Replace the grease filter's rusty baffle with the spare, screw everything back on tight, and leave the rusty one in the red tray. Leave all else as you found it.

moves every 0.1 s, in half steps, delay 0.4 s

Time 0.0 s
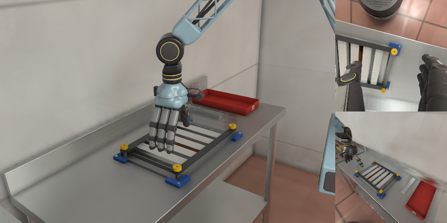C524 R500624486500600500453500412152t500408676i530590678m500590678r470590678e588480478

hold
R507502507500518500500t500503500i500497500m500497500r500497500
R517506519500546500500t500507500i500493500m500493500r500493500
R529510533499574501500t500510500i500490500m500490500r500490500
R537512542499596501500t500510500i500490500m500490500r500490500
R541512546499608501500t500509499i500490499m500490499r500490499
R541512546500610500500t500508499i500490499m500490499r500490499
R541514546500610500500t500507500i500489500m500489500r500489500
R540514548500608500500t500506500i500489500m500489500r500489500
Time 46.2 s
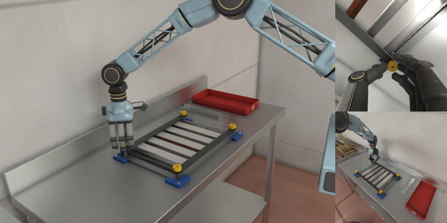C524 R450652523501600497517497402023t500479675i530514676m500526679r470513676e548524507

R499500499499408501500
R499500499500424500500
R499500499500448500500
R500500500500476500500t500510497m500484495
Rt500508497i500501500m500485496
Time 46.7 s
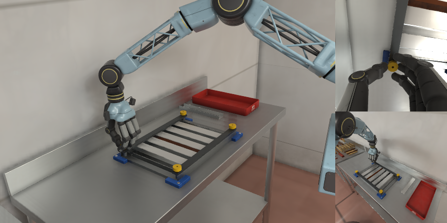C524 R450652522503600499587496452023t500480675i530513676m500526679r470512675e549529514

R501500501500500500500t500504499i500503501m500488497r500503501
Rt500505498
Rt500502500i500504502r500504502
Rt500501499i500501500m500494498r500501500
R501498501t500501500i500498499m500500501r500498499
R501496501t500500499i500498499m500501500r500498499
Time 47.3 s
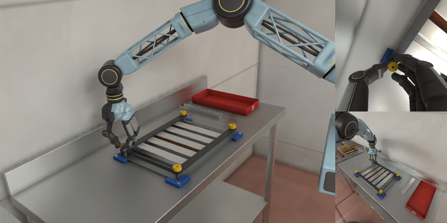C524 R450652522504600499598496481023t500480676i530514676m500527679r470513676e550530517

R503496500500502500500i500500499m500501500
R503498500500516500500t500499500i500501500m500501500r500501500
R500500500500538500500t500499500i500502500m500501500r500502500
R500500500500562500500t500495500i500506500m500505499r500506500
R501500501500584500500t500491500i500510501m500505499r500511501
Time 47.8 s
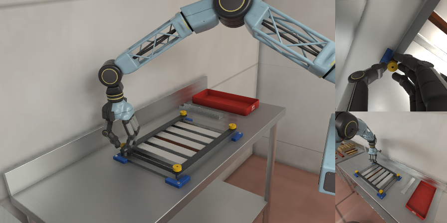C524 R450651522504600499598496481026t500478676i530515676m500528680r470514676e550530517

R503498500500596500500t500493500i500510502m500503499r500511502
R503498500500600500500i500507502m500500499r500508502
R503500500500598500500i500504501m500497499
R503500500500598500500m500497500r500502500
R503498500500600500500i500502500m500497500
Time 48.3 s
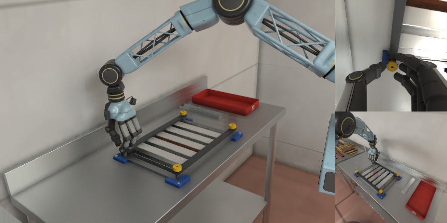C524 R450651522503600498577496436036t500472676i530522677m500532679r470521676e550528514

R503498500501600499500i500501500r500501500
R501500499501600499500e490484453
R501500499500600500500
R503498497500600500500
R503500500500598500500
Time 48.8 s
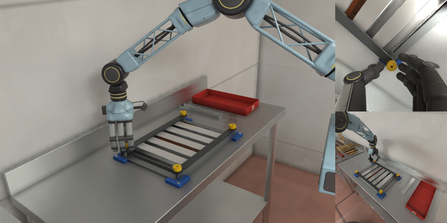C524 R451651522500600496498496400036t500470676i530528678m500529678r470527678e549523507

R500500497500598500500
R500500497501600499500
R501500499501600499500
R501500499500600500500
R501500499500600500500
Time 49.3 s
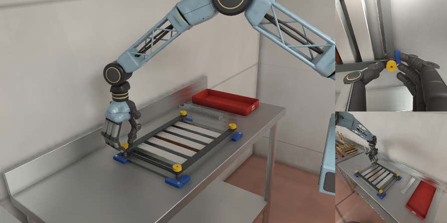C524 R451651522497600497421496439035t500470676i530528678m500529678r470527678e546520496

R499498499500598500500
R499500496501596499500e481508445
R499500499501596499500
R499500499500596500500
R500500500501596501500
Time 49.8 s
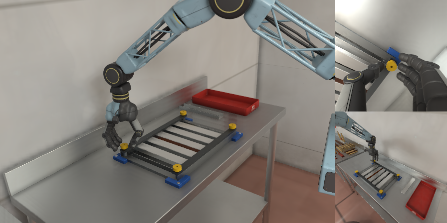C524 R451651522497600500403497524035t500470676i530528678m500529678r470527678e543519484

R500500500500596500500
R499500496501596499500
R497502500501596499500
R499502499500596500500
R499500501500596500500e482526462
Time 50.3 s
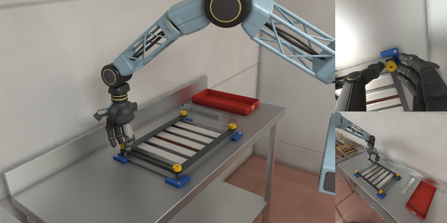C524 R451651522498600503455497589035t500470676i530528678m500529678r470527678e539521472

R499498501500594500500
R499500501501594499500
R499502501501596499500
R499500501500596500500
R500500500500596500500
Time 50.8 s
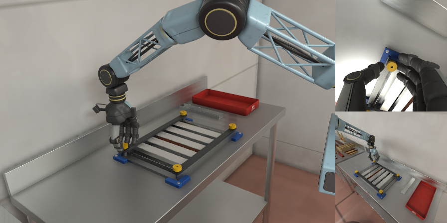C524 R451651522501600503538497592035t500470676i530528678m500529678r470527678e535527462

R501500501500596500500
R500502503500596500500e487528477
R500500503500596500500
R501500501501594499500
R501500501501584499500
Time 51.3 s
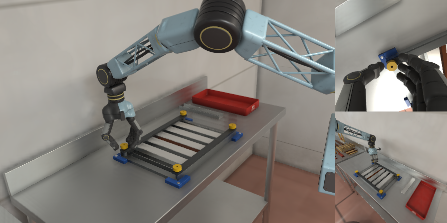C524 R450651522503600501595496531035t500470676i530528678m500529678r470527678e531533456

R501500501500570500500
R501500501500544500500
R500500500500518500500
hold
hold
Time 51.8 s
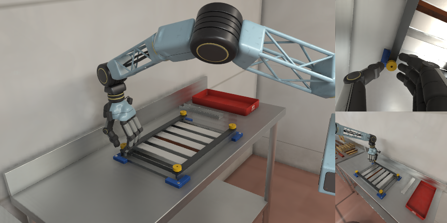C524 R450651522503600499588496453035t500470676i530528678m500529678r470527678e528539450

Rt500501500i500499500m500499500r500499500
R500500500500498500500t500505500i500496500m500495500r500496500
Ri500495500
R500502500500498500500t500505500i500495500m500495500r500496500
Rt500505500i500495500m500499500r500496500
R499502501500498500500t500505500i500495500m500501500r500496500
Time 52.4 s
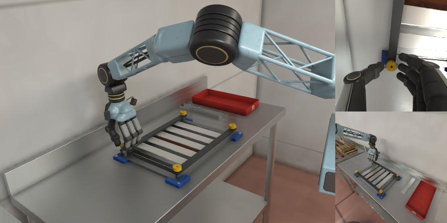C524 R450651522503600498581496442035t500470676i530528678m500528678r470527678e528541450

Rt500501500i500500499m500499500r500501500
R500502500500494500500t500504498i500499499m500495498r500499499
R501500499500474500500t500509496i500497498m500491497r500497498
R500500500500450500500t500513495i500494498m500490497r500494498
R499498499499426501500e506486510
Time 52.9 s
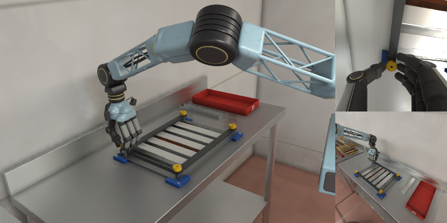C524 R450651522503600498582496443026t500476676i530521678m500526678r470522678e528541450

R499498499499412501500m500490498
R500498497500406500500i500498500m500488497r500498500
R500498497500404500500r500498500
R500498497500404500500
R501498499501404501500i500499500m500486497
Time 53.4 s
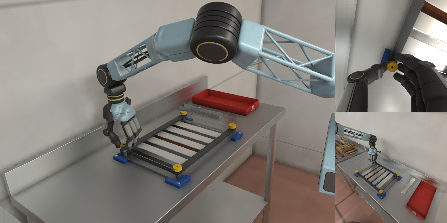C524 R450652522503600499596496472023t500479675i530516676m500525678r470517676e528539452

R501498499500404503500i500499500r500499500
R501498499499404501500t500510497m500486496
R501498499500404500500e513476521
R502500496500404500500
R503498497499404501500
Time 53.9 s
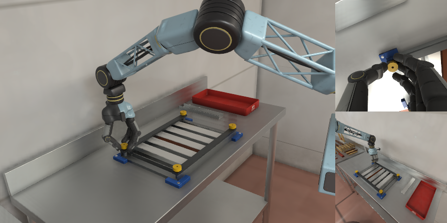C524 R450652521504600502584496554022t500480675i530514676m500526679r470515676e531533456

R503498500499404501500i500498500m500484496r500499500
R503498500499404501500
R503498500500404500500
R501498501500404500500
R501498501500404500500
